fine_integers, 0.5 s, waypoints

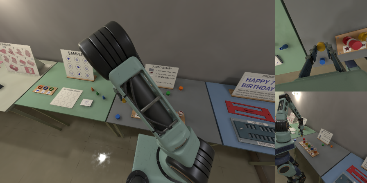R 371 337 96, 1 1 -100, 0 -100 -1, 34. Base. Camera -9 149 772, 57 11 -81, 19 -98 0
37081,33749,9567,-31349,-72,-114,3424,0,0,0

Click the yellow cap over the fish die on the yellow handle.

35379,19446,14980,-31410,-65,-33,0,-5,1,0
